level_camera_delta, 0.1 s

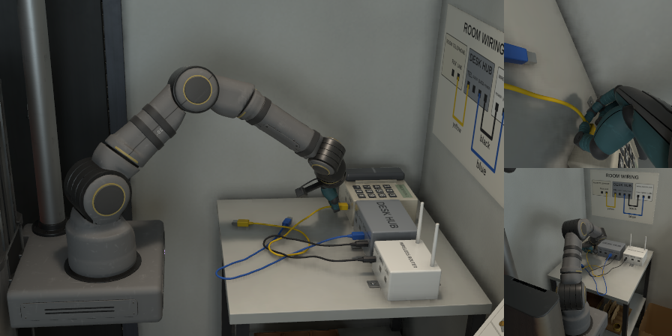R 206 737 1502, 35 93 6, -12 -2 99, 0, tips 16 31 89, 16 44 91, 6 37 60. Base. Camera 767, 1 39 92, 100 -2 0

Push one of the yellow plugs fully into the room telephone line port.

R509499500500500500500t500508497i502492496m500500498 B500500500
